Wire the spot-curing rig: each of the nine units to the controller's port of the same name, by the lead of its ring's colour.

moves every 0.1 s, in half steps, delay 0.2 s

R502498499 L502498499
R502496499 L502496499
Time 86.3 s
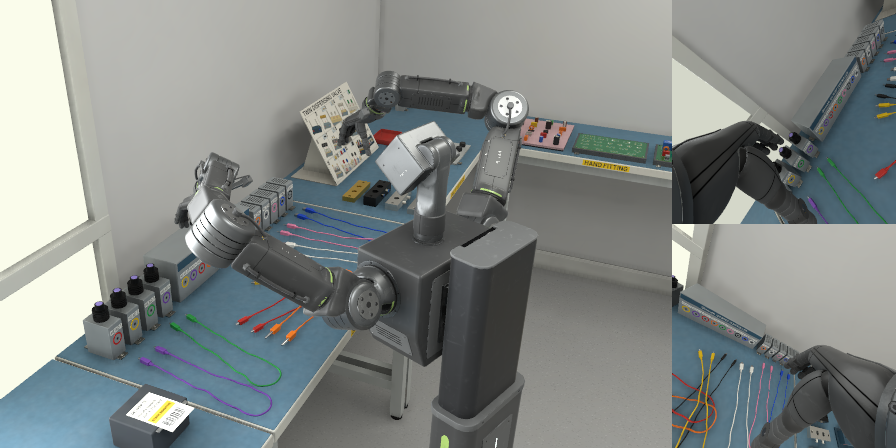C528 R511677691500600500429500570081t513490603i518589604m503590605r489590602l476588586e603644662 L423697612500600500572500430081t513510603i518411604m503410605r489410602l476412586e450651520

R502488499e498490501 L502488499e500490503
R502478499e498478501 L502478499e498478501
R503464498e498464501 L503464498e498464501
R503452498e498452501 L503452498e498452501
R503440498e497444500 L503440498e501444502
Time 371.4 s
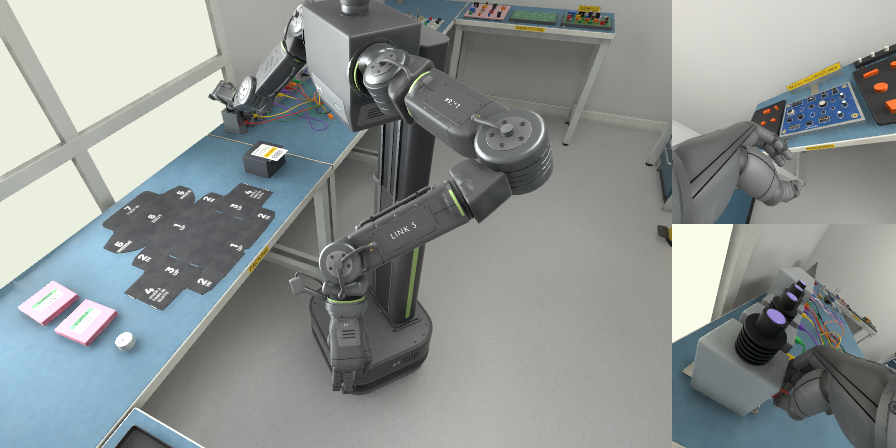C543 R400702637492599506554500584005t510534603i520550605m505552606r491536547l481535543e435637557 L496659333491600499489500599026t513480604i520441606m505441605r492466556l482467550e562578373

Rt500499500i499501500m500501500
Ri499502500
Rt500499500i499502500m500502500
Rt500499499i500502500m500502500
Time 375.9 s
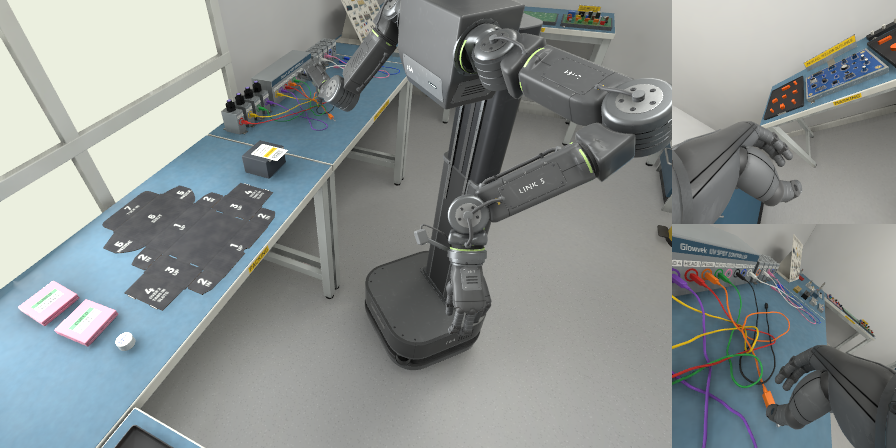C543 R483693660492600505549500587025t512521605i520558606m505558605r491534556l482533550e503643569 L549659360491600500494500600026t513480604i520441606m505441605r492466556l482467550e618578398

B482440494
B480436493
B479433493
B478431492
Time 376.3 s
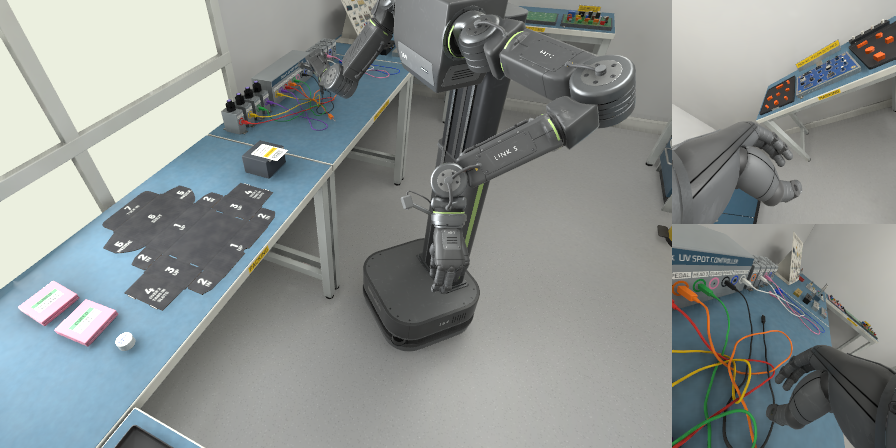C543 R485693685492600505550500586025t512521605i520558606m505558605r491534556l482533550e503643593 L545659384491600500496500600026t513480604i520441606m505441605r492466556l482467550e614578420

B479429492
B479430492
B479432493
B480435493
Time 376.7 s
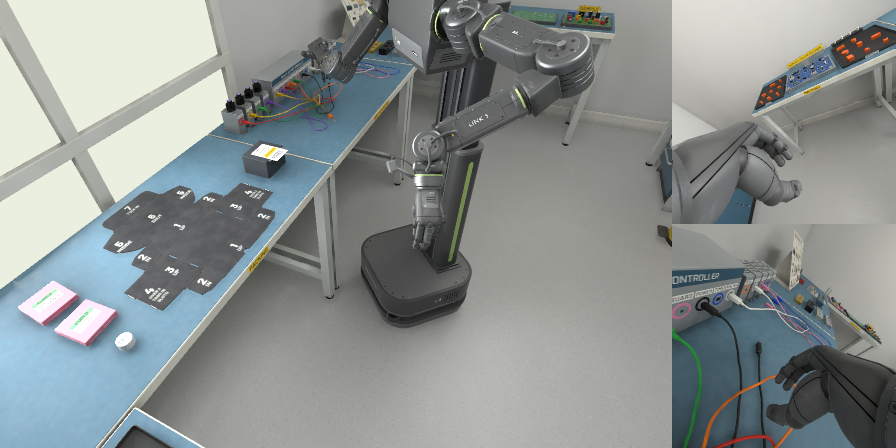C543 R487693718492600505552500585025t512521605i520558606m505558605r491534556l482533550e503643624 L540658415491600500498500600026t513480604i520441606m505441605r492466556l482467550e610578449

B481438493
B483443494
B484449494
B487456495
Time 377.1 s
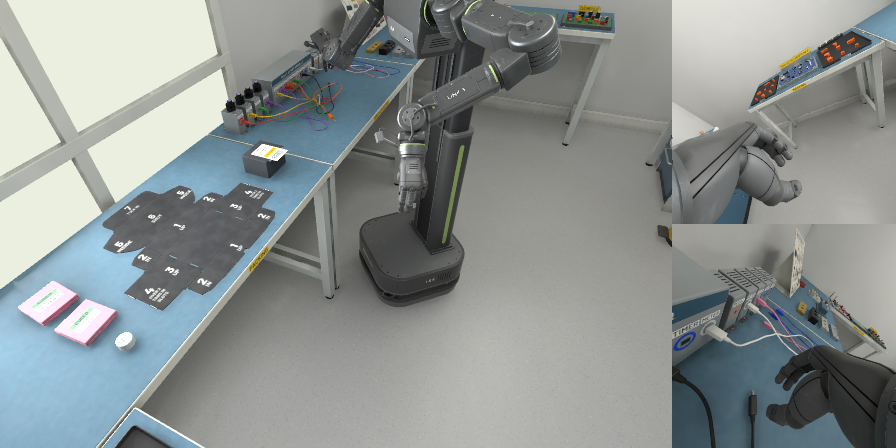C543 R489693748492600505554500584025t512521605i520558606m505558605r491534556l482533550e503643654 L536658445491600500500500600026t513480604i520441606m505441605r492466556l482467550e607578477

B489464496
B492473497
B494482498
B497490499
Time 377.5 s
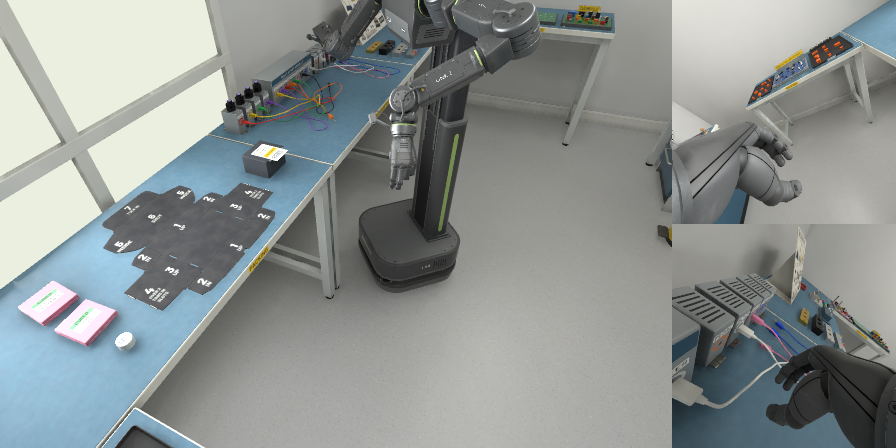C543 R491693770492600505555500583025t512521605i520558606m505558605r491534556l482533550e504643675 L534658466491600500501500600026t513480604i520441606m505441605r492466556l482467550e605578496

hold
hold
hold
hold
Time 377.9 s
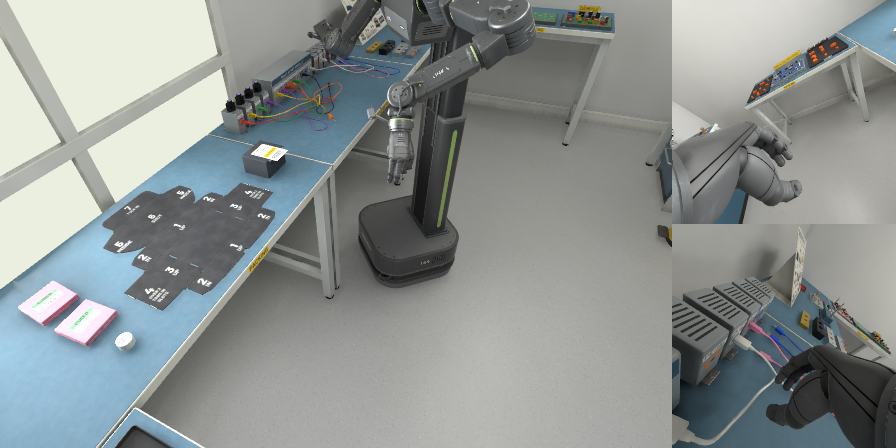C543 R492693775492600505556500583025t512521605i520558606m505558605r491534556l482533550e504643681 L533658471491600500502500600026t513480604i520441606m505441605r492466556l482467550e604578502

hold
hold
hold
hold
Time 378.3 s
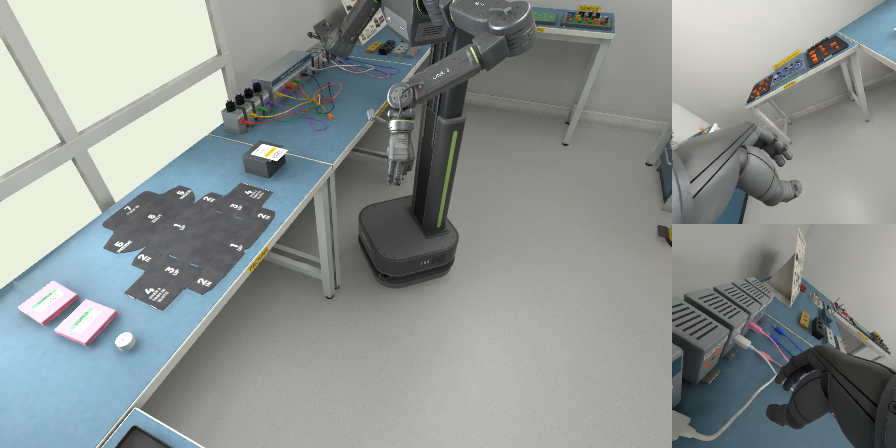C543 R492693775492600505556500583025t512521605i520558606m505558605r491534556l482533550e504643681 L533659470491600500502500600026t513480604i520441606m505441605r492466556l482467550e604578502

hold
Re513508503
Re533522509
Re553534516
